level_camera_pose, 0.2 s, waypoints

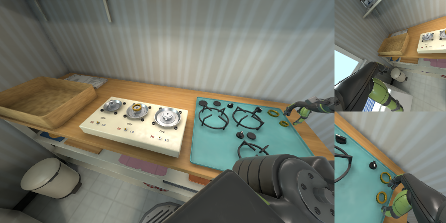R 675 441 421, 0 100 -1, 20 1 98, 56, tips 15 11 125, 24 82 126, 6 82 125, -10 40 66, -21 39 60. L -479 73 -44, 0 100 0, 52 0 -85, 96, tips 15 12 123, 21 -106 124, 4 -106 125, -13 -107 122, -28 -104 102. Base. Head -32 43. Camera 1362, 0 68 73, 100 0 0
R669610355500600499520501598056t500500500i500500500m500500500r500500500l500500500 L380518239500600500552500415096t500500500i500500500m500500500r500500500l500500500 B500500500 E500500

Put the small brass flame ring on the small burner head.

R668610355500600499520501598056l500500499
